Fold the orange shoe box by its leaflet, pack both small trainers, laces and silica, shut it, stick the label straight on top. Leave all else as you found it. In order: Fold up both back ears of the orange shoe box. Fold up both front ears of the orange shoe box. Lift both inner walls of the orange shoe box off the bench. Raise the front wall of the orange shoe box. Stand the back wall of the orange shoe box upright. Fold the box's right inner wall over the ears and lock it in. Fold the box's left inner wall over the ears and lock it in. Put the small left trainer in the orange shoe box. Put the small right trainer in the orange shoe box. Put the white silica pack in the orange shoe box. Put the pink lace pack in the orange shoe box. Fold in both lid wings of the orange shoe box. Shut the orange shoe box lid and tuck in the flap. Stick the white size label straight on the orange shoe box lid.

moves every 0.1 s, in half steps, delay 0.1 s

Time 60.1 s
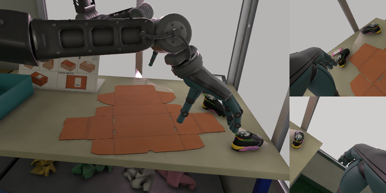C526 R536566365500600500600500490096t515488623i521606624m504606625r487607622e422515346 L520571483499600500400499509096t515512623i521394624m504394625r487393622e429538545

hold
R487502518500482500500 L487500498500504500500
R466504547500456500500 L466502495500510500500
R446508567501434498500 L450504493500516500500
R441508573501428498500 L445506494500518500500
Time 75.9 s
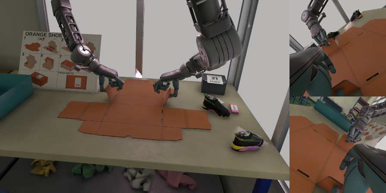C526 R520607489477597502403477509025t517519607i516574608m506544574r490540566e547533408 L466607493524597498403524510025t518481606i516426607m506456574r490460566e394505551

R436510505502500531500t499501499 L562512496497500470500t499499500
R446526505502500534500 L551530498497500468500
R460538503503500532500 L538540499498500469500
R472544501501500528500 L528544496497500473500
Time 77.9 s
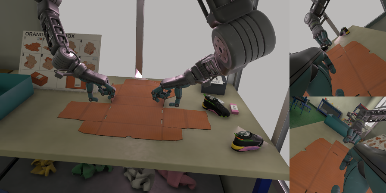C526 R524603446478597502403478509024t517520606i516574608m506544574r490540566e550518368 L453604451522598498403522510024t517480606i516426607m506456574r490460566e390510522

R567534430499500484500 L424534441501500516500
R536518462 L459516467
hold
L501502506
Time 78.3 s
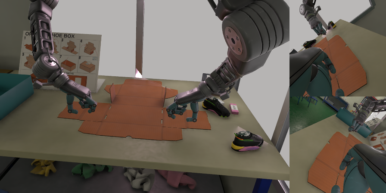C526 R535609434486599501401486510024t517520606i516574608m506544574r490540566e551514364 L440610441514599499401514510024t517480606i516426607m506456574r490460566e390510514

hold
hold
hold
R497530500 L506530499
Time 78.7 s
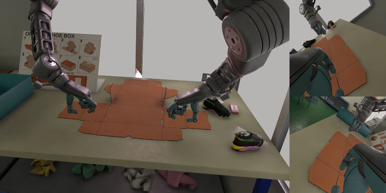C526 R535609434486599501401486510024t517520606i516574608m506544574r490540566e551514364 L440610442514599499401514510024t517480606i516426607m506456574r490460566e390510515

R496558499 L510558497
R496564499 L513564500
R494548501 L508546499
R490528500 L511526498
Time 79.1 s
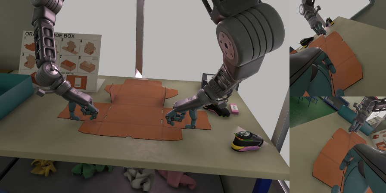C526 R534619434486599501401486510024t517520606i516574608m506544574r490540566e548519369 L442619442514599499401514510024t517480606i516426607m506456574r490460566e396516511

R483510500 L514508498
R483500500 L522504501
R484498501 L524504501t501500501
Rt500500501 L517504500500500497500t501500501
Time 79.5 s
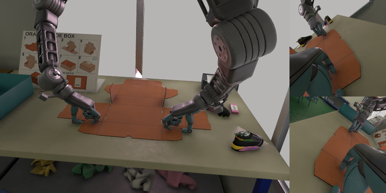C526 R531621434486599501401486510025t517519606i516574608m506544574r490540566e547520369 L444621441513599499401513510025t516481606i516426607m506456574r490460566e397517511

R492498501 L516502502
R492488501 L516492502
R490476500t499502499 L516480502t501498500
R487462500 L518464499t500497499
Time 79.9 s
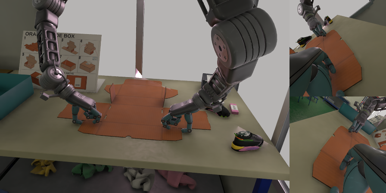C526 R531620435487599501401487510027t517517608i516574608m506544574r490540566e548519368 L445620441513599498401513510027t517483608i516426607m506456574r490460566e396516511

R480454500t499504498 L521452498t500495498
R472452501t499505497 L530450500t500494497
R463454503 L538452499
R453460503t499505497 L547458497t500493497
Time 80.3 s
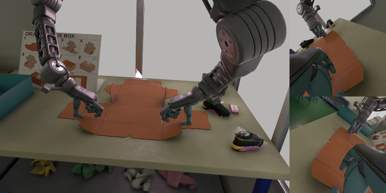C526 R528611435487599501401487510026t517518607i516574608m506544574r490540566e548515363 L447611441513599498401513510027t518484607i516426607m506456574r490460566e392512513

R450470503 L551468498
R464484501t499503499 L542484501t501494498
R484500501 L523500502e500502490
R514516498t500500501 L492518504t501499500
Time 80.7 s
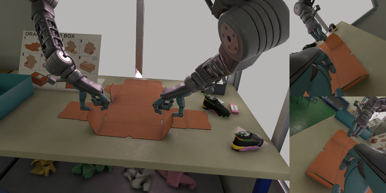C526 R521605435487599501401487510022t517522604i516574608m506544574r490540566e548513361 L454605440513599498401513510021t516477604i516426607m506456574r490460566e390510511

R535528496500498503500t500499501 L468532506t502501501
R545538496501498508500t499498502 L456540509500500493500t503502502
R545540496501500516500t499498502 L460542507499498484500t502503502
R537542497501500523500t499498502 L466544505498500476500t501502502
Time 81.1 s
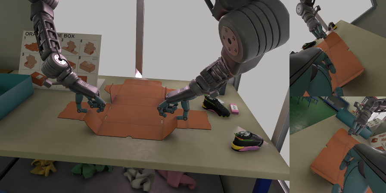C526 R528610435484599502402484509023t517521605i516574608m506544574r490540566e549516365 L447610441516599498402516510021t518478605i516426607m506456574r490460566e392513513

R528542499501500528500 L473544503499500472500t499502502
R516530502t500499500 L486530502498500479500t499502501
R507512500501500508500 L496512499
hold
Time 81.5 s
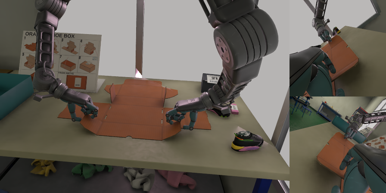C526 R532617435469595503405469509024t516520607i516574608m506544574r490540566e549521372 L444617441532595497406532509024t517480607i516426607m506456574r490460566e398519513

Lt499500500
hold
R484496498498500496500 L515496496501500506500
R457490498498502489500 L542490491502500511500
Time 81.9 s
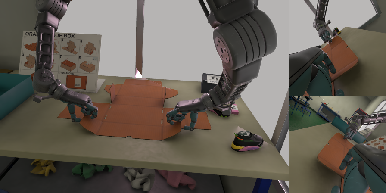C526 R532616434470595503405470509025t516520606i516574608m506544574r490540566e549521371 L444617441530595497405530509024t516481607i516426607m506456574r490460566e398519513

R438478496498502486500 L562476486499500514500
R436462500500500487500 L564460488499500514500
R438454504 L562452494
R436458505 L562456496501500498500
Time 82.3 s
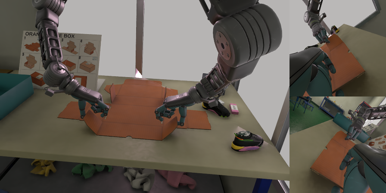C526 R520610435478597502403478509025t516519607i516574608m506544574r490540566e546517364 L456610439522598497403522509025t516481607i516426607m506456574r490460566e395515511

R435472504500500510500 L565472496500500487500
R434490506502500521500 L569492494498500476500t501499499
R438510506502500531500t501500500 L565512496498500469500
R446528505504500535500t501501500 L554530498498500466500
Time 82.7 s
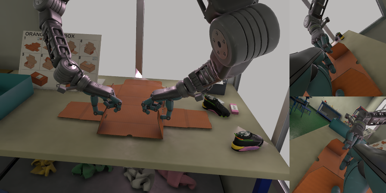C526 R506607436466594503406466509025t516519607i516574608m506544574r490540566e543519364 L470608438535594497407535509024t517481606i516426607m506456574r490460566e400520511

R460538503503500532500 L538540499498500469500
R472542501503500527500 L528544499497500473500
R482534501501500518500 L516536499497500483500
R492520501500500510500 L507520500499500492500
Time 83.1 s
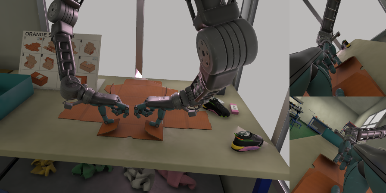C526 R499614436449586505415448508025t517519607i516574608m506544574r490540566e539526371 L477615437552586495415552508024t517480606i516426607m506456574r490460566e412529509

R499484502500500500500t500500499 L502484501500500500500e486490502
R502438501499500494500 L502442504501500506500t501501500e451470519
R511408506500500490500 L491410506500500510500e429454529
R526410512500500487500 L474408515502500511500e424446536
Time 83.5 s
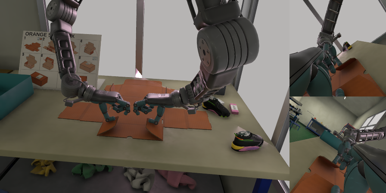C526 R500605437451587504413451508024t517520606i516574608m506544574r490540566e541521366 L476605438548587495413549508024t517481606i516426607m506456574r490460566e404524512

R554430525499500484500t500500501 L451428533502500514500t499500500e429442542
R583454539497500483500 L425452551503500517500e435440554
R607478547499500482500 L404476563501500518500e444440563
R618496550499500482500t499500500e544502538 L392496565501500518500
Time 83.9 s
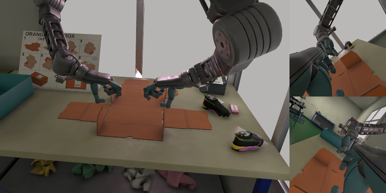C526 R515594443462592503408462508025t517520607i516574608m506544574r490540566e548517366 L463595447538592496408538509024t516481606i516426607m506456574r490460566e391512522

R623512546499500482500 L386512563501500518500
R625526540499500482500 L386526557503500517500
R623536536499500482500 L382538555503500517500
R621542532499500482500 L383544550501500518500
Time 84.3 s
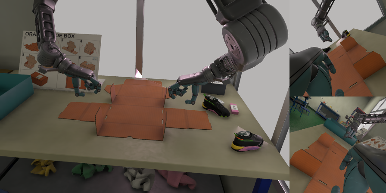C526 R541599451474596502404473509025t516520606i516574608m506544574r490540566e556519376 L439599459526596497404527509024t516481606i516426607m506456574r490460566e387504534

R622546533497500480500 L385546552501500518500
R623546532497500480500 L385546552503498520500
R597536524499500484500 L407536541503500517500
R550518512 L450520520501500508500
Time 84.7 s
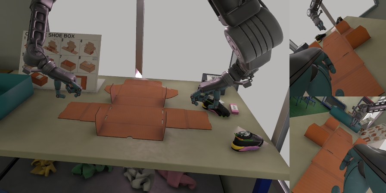C526 R564607457485599501402485509025t516520606i516574608m506544574r490540566e561521389 L416608469514599499401514509024t516481606i516426607m506456574r490460566e386501538

hold
hold
hold
hold
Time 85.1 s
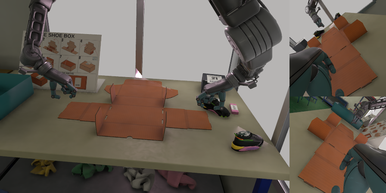C526 R566608457486599501401486509025t516520606i516574608m506544574r490540566e562521390 L415608470513599499401514510024t516481606i516426607m506456574r490460566e386501539

hold
hold
L501500498
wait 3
R500534500 L504532498
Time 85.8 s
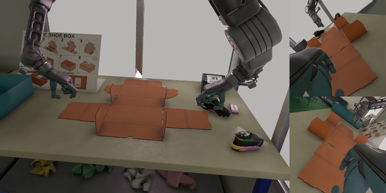C526 R566608457486599501401486509025t516520606i516574608m506544574r490540566e562521390 L415608470513599499401513510024t516481606i516426607m506456574r490460566e386501538

R501564498 L506562495500498500500
R497570498 L511570496
R496552499 L508552496
R487530500 L513528500
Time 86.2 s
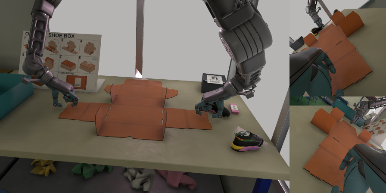C526 R566620457486599501401486509025t516520606i516574608m506544574r490540566e559525397 L416620469514599499401514509024t516481606i516426607m506456574r490460566e390509532

R483512503 L516510499
R482500501 L520502500t502500500
R483500500 L522502501t502500501
R488500499t501500500 L514502501e498500496
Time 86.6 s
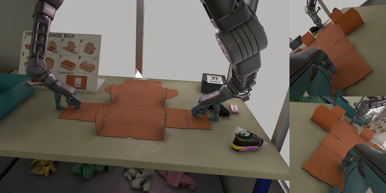C526 R563621458487599501401487509026t516518607i516574608m506544574r490540566e558526396 L419621469513599499401513509025t517481606i516426607m506456574r490460566e390509532

R490500500 L513502500e499500494
R491492498 L513494500t500498500e497496498
R490482497t500503499 L513484500t500498500
R488472499 L514472498t499497499
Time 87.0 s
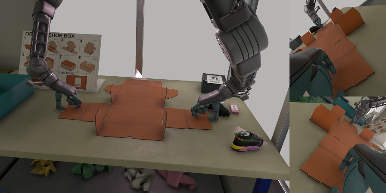C526 R562619457487599501401487509027t517517608i516574608m506544574r490540566e558525395 L419620469513599499401513509027t518483608i516426607m506456574r490460566e389508532

R486466502 L516464499t499496498
R480460503t500505498 L520458500t499495497
R476458502e507486470 L526456499t499494497
R470458500t499506497 L531458498t499493497
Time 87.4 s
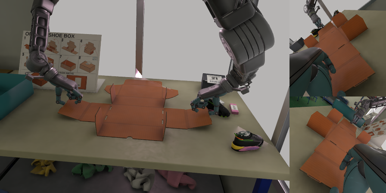C526 R561612458487599501401487510027t518517607i516574608m506544574r490540566e559523389 L421612468512599499401512509027t518483607i516426607m506456574r490460566e387503536

R464462501 L536462499
R459466502500498503500 L543466499e500494517
R453472503t499505498 L548472498t500494498e507504520
R450478503t498504499 L553476499
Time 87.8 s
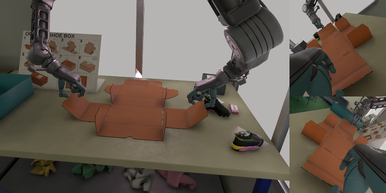C526 R555604458488599502401487509023t518521605i516574608m506544574r490540566e560521384 L426604467512599499401512509024t516480605i516426607m506456574r490460566e386501540

R450484503 L554484500t501496499
R464494501t498501500 L539494501
R484504501t499500501 L516504505t502500501
R513516500t499499501 L488518506t501501502
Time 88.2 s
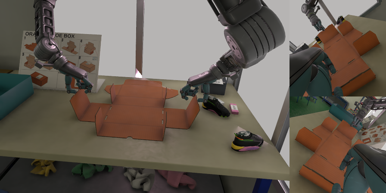C526 R550601459487599501401487509021t517523604i516574608m506544574r490540566e558520382 L432601467513599499401513509020t516476604i516426607m506456574r490460566e386501540

R533528499t498498502 L468530506t501502502
R541538498t498497502 L460540507t501503503
R540542497t497497502 L461544509501498496500t501504503
R540540497500500510500t497498502 L462542507500498487500t501503503
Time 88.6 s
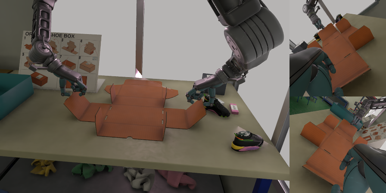C526 R558607458487599502401487509024t517520606i516574608m506544574r490540566e560521386 L424606468513599499401513509023t517479605i516426607m506456574r490460566e387502539

R541538498501500518500 L462540507500500480500t500502502
R536540502502500524500t499500501 L469542505498500476500
R524544501502500524500t501500500 L476544502498500476500
R510530500501500516500t502500499 L488532499497500483500t499500499
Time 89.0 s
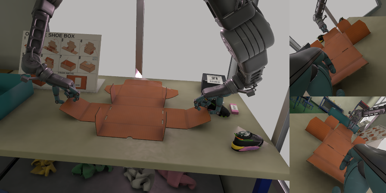C526 R564615458472596503404472509025t515519607i516574608m506544574r490540566e561525399 L418615469528596498404528508025t517481607i516426607m506456574r490460566e391510533

R504512498 Lt499499499
hold
hold
hold
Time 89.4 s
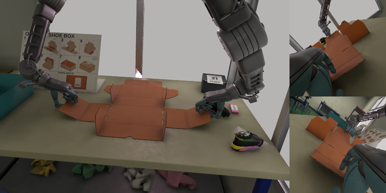C526 R564616457470595503405470509025t516519606i516574608m506544574r490540566e561525401 L418616469531595497405531508024t516480607i516426607m506456574r490460566e392512532

hold
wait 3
R476498499 L524498498500502503500
R453494500500498497500 L548496496501502506500
R440486500498498489500 L561486495502500511500
